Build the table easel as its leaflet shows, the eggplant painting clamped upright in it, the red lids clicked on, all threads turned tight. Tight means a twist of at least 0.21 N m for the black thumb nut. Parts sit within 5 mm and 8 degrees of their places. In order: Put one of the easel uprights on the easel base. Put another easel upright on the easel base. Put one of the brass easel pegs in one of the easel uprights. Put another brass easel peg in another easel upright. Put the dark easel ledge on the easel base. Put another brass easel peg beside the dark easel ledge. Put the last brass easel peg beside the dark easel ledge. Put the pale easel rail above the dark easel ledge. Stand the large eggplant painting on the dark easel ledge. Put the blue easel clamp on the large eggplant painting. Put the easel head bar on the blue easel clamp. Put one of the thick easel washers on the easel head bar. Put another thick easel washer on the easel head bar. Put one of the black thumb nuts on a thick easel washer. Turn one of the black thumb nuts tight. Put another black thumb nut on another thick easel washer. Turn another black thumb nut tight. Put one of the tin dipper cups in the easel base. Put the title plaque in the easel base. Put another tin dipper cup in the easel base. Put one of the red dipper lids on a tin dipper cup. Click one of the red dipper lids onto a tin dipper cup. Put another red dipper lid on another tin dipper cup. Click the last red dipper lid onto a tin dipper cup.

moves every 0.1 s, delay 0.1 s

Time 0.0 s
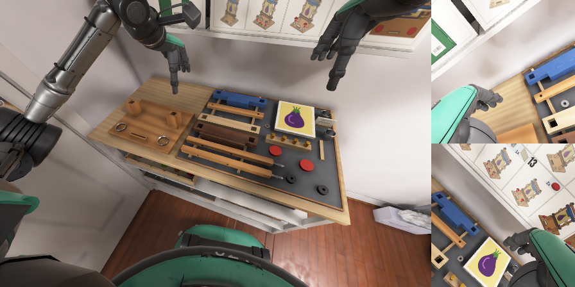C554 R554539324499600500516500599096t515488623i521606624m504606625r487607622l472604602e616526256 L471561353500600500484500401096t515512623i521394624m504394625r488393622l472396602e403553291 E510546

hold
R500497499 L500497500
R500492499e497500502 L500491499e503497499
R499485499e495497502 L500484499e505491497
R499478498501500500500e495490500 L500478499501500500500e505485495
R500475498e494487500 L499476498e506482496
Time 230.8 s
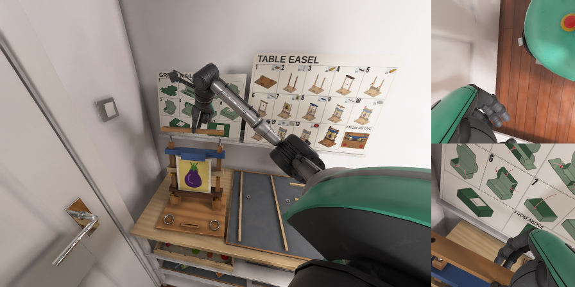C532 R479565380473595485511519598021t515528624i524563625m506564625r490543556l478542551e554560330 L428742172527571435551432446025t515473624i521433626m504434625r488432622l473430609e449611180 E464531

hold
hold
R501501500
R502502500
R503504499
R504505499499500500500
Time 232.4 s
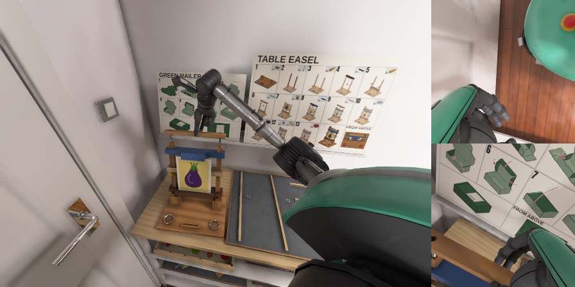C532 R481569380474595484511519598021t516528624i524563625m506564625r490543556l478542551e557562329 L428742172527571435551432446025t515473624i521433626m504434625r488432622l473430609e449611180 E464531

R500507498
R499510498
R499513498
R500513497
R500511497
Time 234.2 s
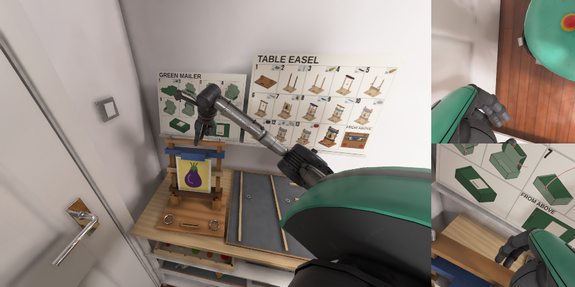C532 R481578378474595484510519598034t516522624i524570625m506571625r490542558l478541553e560566327 L428742172527571435551432446025t515473624i521433626m504434625r488432622l473430609e449611180 E464531

Rl500499504
Rt499500500r500501503l500500503
Rr500500502l500500502
Rr500500502
hold
Rl501500501
R500498500r500499501
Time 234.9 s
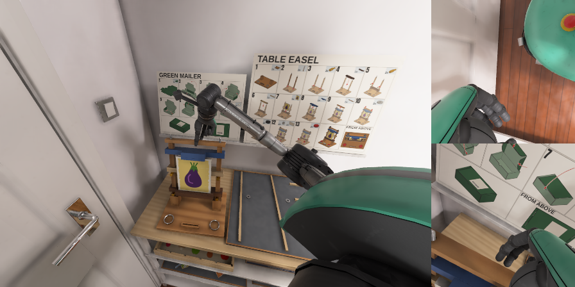C532 R481578378474595484510519598035t515522624i524571625m506572625r490541565l478539558e560566327 L428742172527571435551432446025t515473624i521433626m504434625r488432622l473430609e449611180 E464531

R501495500
R502490500
R504486500
R504485497
R503486494
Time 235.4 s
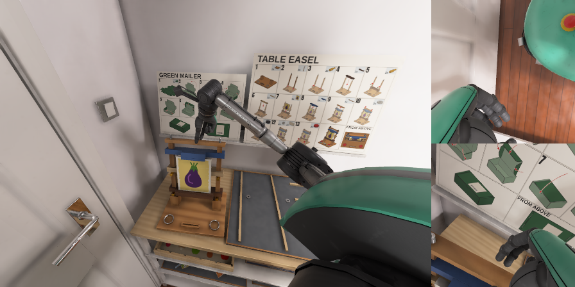C532 R482573378474595484510519598035t515522624i524571625m506572625r490540566l479540559e560564327 L428742172527571435551432446025t515473624i521433626m504434625r488432622l473430609e449611180 E464531

R501489493
R499494492
R499498494
hold
R500500499
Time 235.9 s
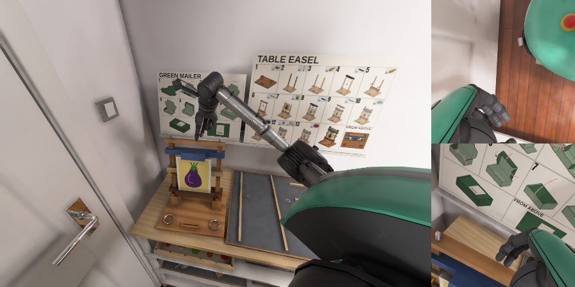C532 R483569374474595484510519598035t515522624i524571625m506572625r490540566l479540559e560563328 L428742172527571435551432446025t515473624i521433626m504434625r488432622l473430609e449611180 E464531

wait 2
Rt500499500i499502500m500499500
Rt500492501i498510502m499491494
Rt500480502i496522502m499476477
Rt500472500i495528499m500475462
Rt500475497i496522496m499485463
Rm500496475
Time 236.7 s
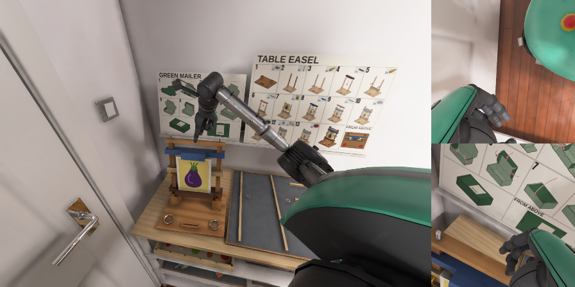C532 R483569374474595484510519598059t515498626i520598627m505546594r490540566l479540559e560563328 L428742172527571435551432446025t515473624i521433626m504434625r488432622l473430609e449611180 E464531

Ri496505498m501498490
Rm501499494
hold
hold
Rt501503501i500499500
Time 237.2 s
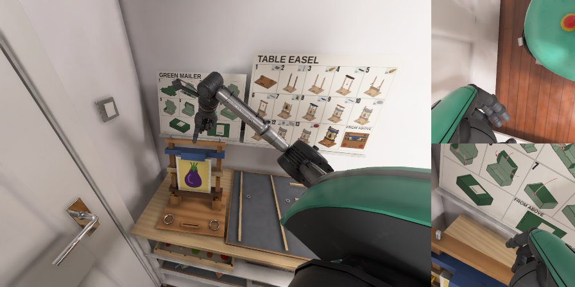C532 R483569374474595484510519598072t515488623i515606624m506544575r490540566l479540559e560563328 L428742172527571435551432446025t515473624i521433626m504434625r488432622l473430609e449611180 E464531

R501499495498501502500t501511502i500494502
R503498489497502504500t500515501i500489502e509500498
R508499479496503506500t500513498i500485499e521499494
R513501470494504510500t500509493i500488496e534497489
R520505463492505513500t500510487i500491490e545501481
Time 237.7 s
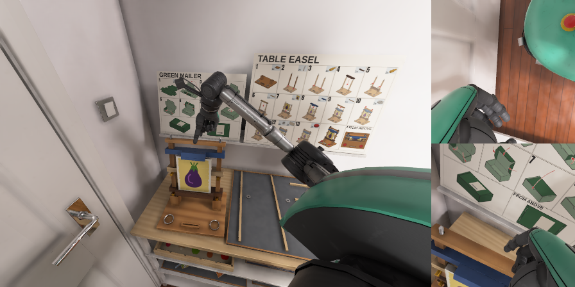C532 R485569368466592481512525596048t515504623i515590625m506544575r490540566l479540559e569563325 L428742172527571435551432446025t515473624i521433626m504434625r488432622l473430609e449611180 E464531

R527511460491506513500t501510485i501490484e552502473
R527514467494505509500t501510489i501489487e550496471
R524515477496504506500t501511494i501490493e540495472
R521516483497503504500t500503498i500497498e527509472
R525522487499503502500t500504499i500496499e514534467
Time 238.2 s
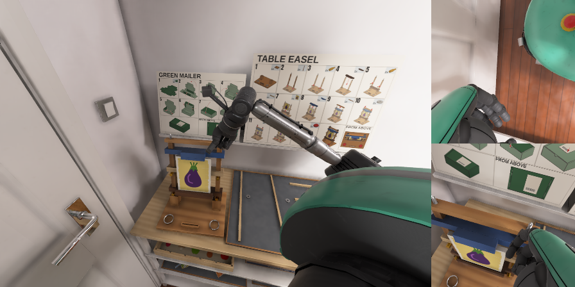C532 R497575351448582476516537591024t517520607i516574608m506544575r490540566l479540559e591564310 L428742172527571435551432446025t515473624i521433626m504434625r488432622l473430609e449611180 E464531

R534532492501504500500e510547456
R542541497502505497500e512541449
R543544503503505494500t500498500i500499500
R539546508504505492500t500501499i501496499m500500498r500500499l500500499
R535548512505504490500t500501500i500499500m500500499r500501500l500500501
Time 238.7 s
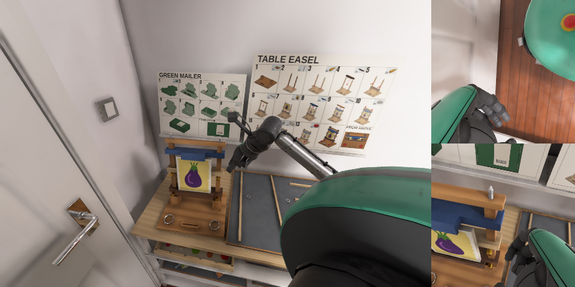C532 R516594350449584483525534591021t516521606i517571607m506544575r490540566l479540559e597582286 L428742172527571435551433446025t515473624i521433626m504434625r488432622l473430609e449611180 E464531

R533549515505504489500t500502499i500497499l500499500
R531550517505504488500t500501501i499502501m500500501r500500501l500500501e507499483
R528551518504505487500e505497492
R526552518504505486500i500502501e501499499
R523553519504505486500e497501506
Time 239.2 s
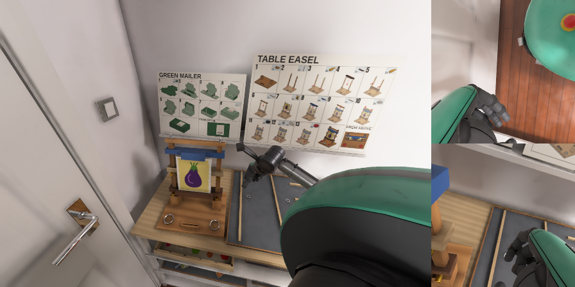C532 R534622359467594493538520591019t516524607i517571608m506544574r490540566l479539560e600583278 L428742172527571435551432446025t515473624i521433626m504434625r488432622l473430609e449611181 E464531

R520554519503506485500e492505512
R516553519503507485500e486510517
R512552518502507486500
R508547516501506488500
R505537514501505490500
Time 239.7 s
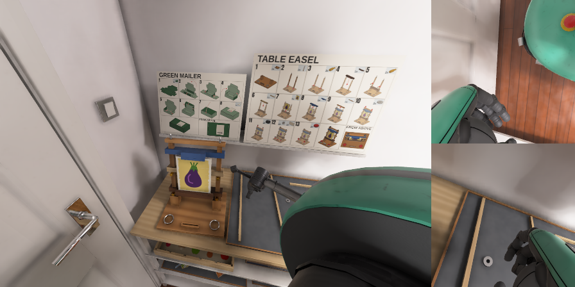C532 R544650368492600499551505586019t516524607i517571608m506544574r490540566l479539560e592588285 L428742172527571435551432446025t515473624i521433626m504434625r488432622l473430609e450611180 E464531

R503526511500503493500
R501515507
R500507503501501499500
hold
R500501500
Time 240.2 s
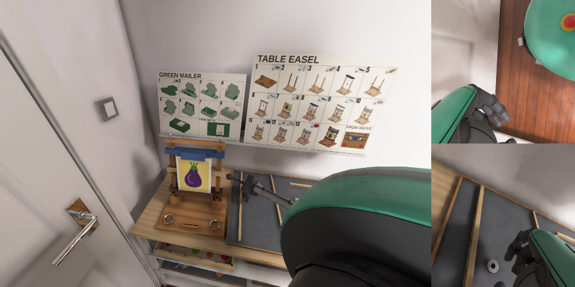C532 R546660372500600500555500584019t516524607i517571608m506544574r490540566l479539560e587592287 L428742172527571435551432446025t515473624i521433626m504434625r488432622l473430609e450611180 E464531

hold
hold
R500503504500499500500
R501508508
R501513509
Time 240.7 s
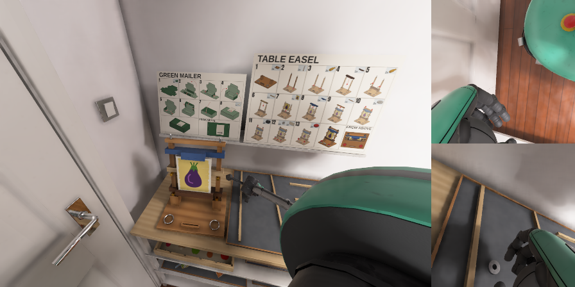C532 R546662374500600500554500584019t516524607i517571608m506544574r490540566l479539560e585593288 L428742172527571435551432446025t515473624i521433626m504434625r488432622l473430609e450611180 E464531

R501515507500499499500
R500512504
R500507501500500500500
hold
hold
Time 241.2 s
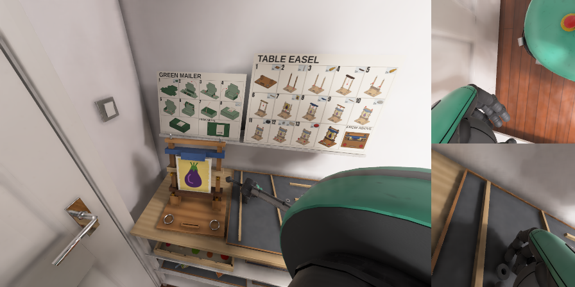C532 R546667376500600500554500584019t516524607i517571608m506544574r490540566l479539560e583594289 L428742172527571435551432446025t515473624i521433626m504434625r488432622l473430609e450611180 E464531

Rt501503500i500497500
R500500500t501505500i500495500
Ri500495500
Ri501495500
Ri501495500
Rt500501499i500495500
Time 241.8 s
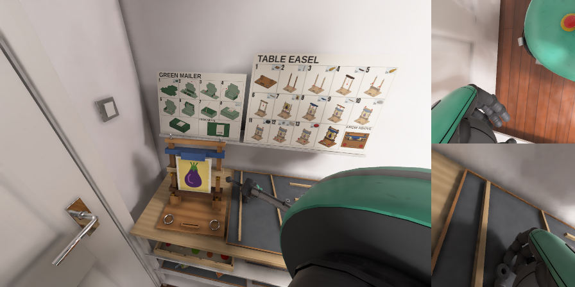C532 R546667376500600500554500584011t517529607i518564608m506544574r490540566l479539560e583594289 L428742172527571435551432446025t515473624i521433626m504434625r488432622l473430609e450611180 E464531

Rt500502499i500495500
Rt500504500i500499500
Rt500501499i500499499m500500499r500500499
Rt501503498i501497498m500500497r500500497l500500497
Ri501496498l501500497
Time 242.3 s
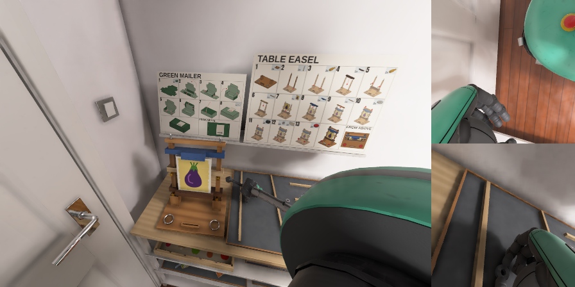C532 R546667376500600500554500584008t517530606i518561608m507544574r490540566l479539560e583594289 L428742172527571435551432446025t515473624i521433626m504434625r488432622l473430609e450611180 E464531

Ri501495498m500500497r500500497
Rm500500497r500500497l501501498
Rm500500497r500500497l500500498
Rt499502499m500500497r500500497l500500498
Rm500500497r500500497l500500498
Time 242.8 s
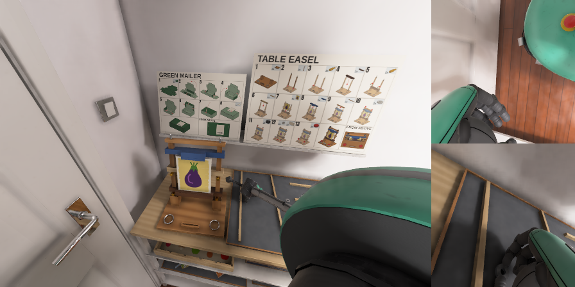C532 R546667376500600500554500584008t518531606i518562608m507544569r490540561l479540555e583594289 L428742172527571435551432446025t515473624i521433626m504434625r488432622l473430609e450611180 E464531

R500499500
R500498500m500500497r500501498l500501498
R501495499
R501492497500499501500
R501488490499497503500m500501500r499501499e516490495
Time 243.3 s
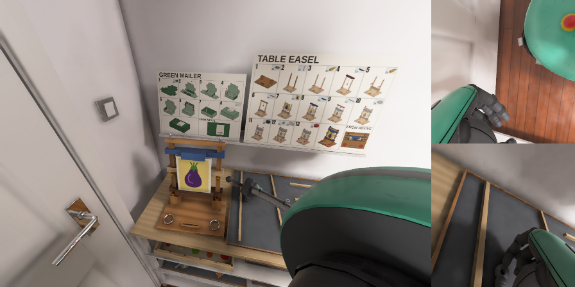C532 R547666376500600500554500584007t518531607i518562608m507544565r490541558l478541553e584593289 L428742172527571435551432446025t515473624i521433626m504434625r488432622l473430609e450611180 E464531

R499485481499495505500e523486490
R495481472499492506500e527482484
R490478466499490508500e529480480
R482473463499488509500
R475469463499488509500
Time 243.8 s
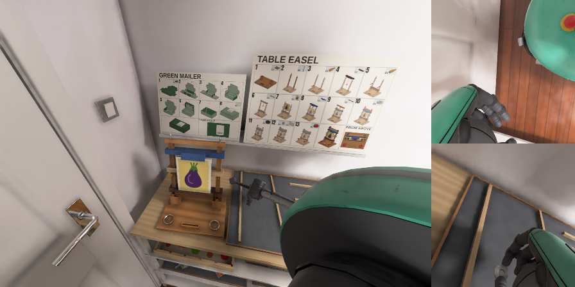C532 R543656362489599498541506591008t518531607i518561608m507545565r490542557l478541552e598584280 L428742172527571435551432446025t515473624i521433626m504434625r488432622l473430609e449611180 E464531

R468464468499488508500
R463462474500489507500e508490497
R461461479501490506500e503493505
R460460482501490505500
R458459485500490504500
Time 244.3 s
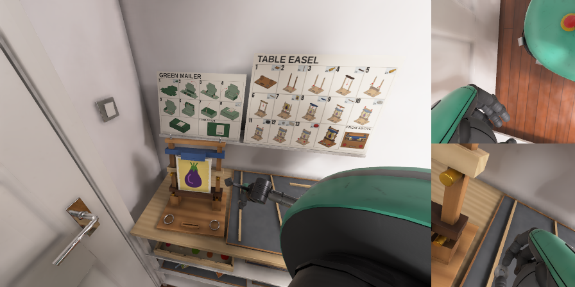C532 R524636347477597496521509597008t518531607i518561608m507545565r490542557l478541552e602579279 L428742172527571435551432446025t515473624i521433626m504434625r488432622l473430609e449611180 E464531

R458458487500491503500
R458458491501491503500e485501531
R457458494501491503500e480502536
R457458497500492502500
R457458500500492502500
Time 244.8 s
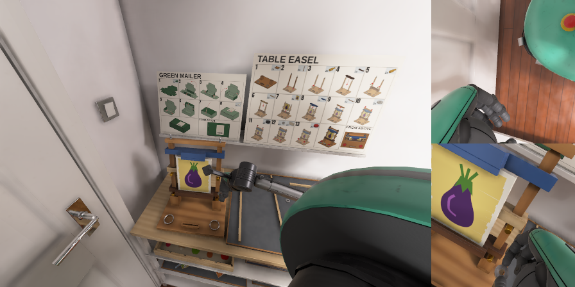C532 R501613341473596493503508600008t518530607i518561608m507545565r490542557l478541552e592581296 L428742172527571435551432446025t515473624i521433626m504434625r488432622l473430609e450611180 E464531

R456457504500492501500
R456457508500492501500
R457457512500492500500
R458458517501493499500
R459459523500493498500
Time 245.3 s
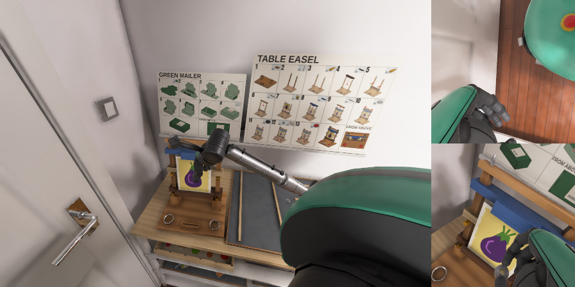C532 R478590345475596489488509599008t518530607i518561608m507545565r490542557l478541552e564583315 L428742172527571435551432446025t515473624i521433626m504434625r488432622l473430609e450611180 E464531

R462461528500493497500
R465464534499494496500
R469468540499495494500
R475473546499495493500
R481479549499496493500
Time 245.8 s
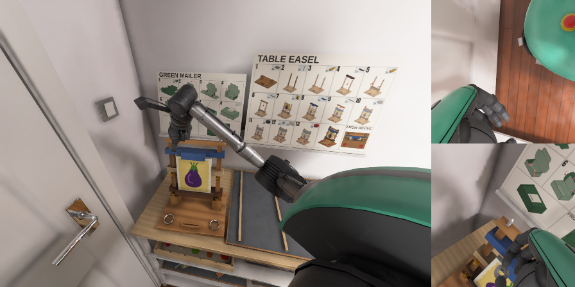C532 R459571362486598484477512597008t518530607i518561608m507545565r490542557l478541552e537568327 L428742172527571435551432446025t515473624i521433626m504434625r488432622l473430609e450611180 E464531

R486488546499497494500
R491497539500498495500
R495503528500499496500
R498507518500500497500
R500508510
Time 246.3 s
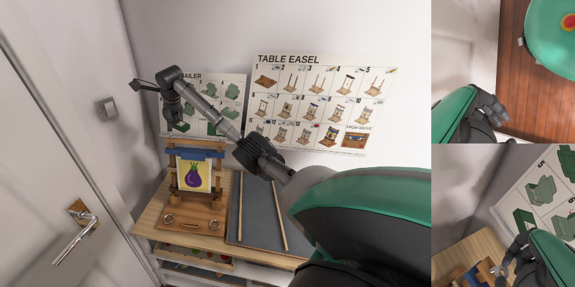C532 R453568381498598481474518595008t518530607i518561608m507545565r490542557l478541552e525556329 L428742172527571435551432446025t515473624i521433626m504434625r488432622l473430609e450611180 E464531

R501507504
hold
hold
hold
R500500500499501502500
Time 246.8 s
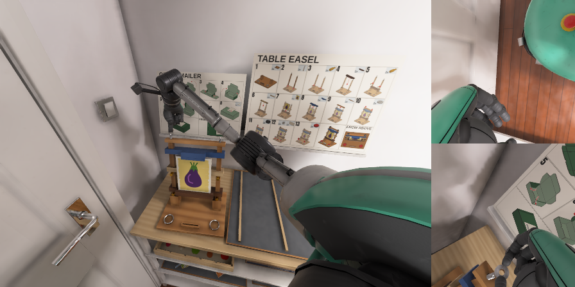C532 R453570383498598481474518595008t518530607i518561608m507545565r490542557l478541552e526557329 L428742172527571435551432446025t515473624i521433626m504434625r488432622l473430609e450611180 E464531

R500500500497501504500
R500499500494501506500
R500499500492502508500
R500499500491503509500
R500499501491503509500
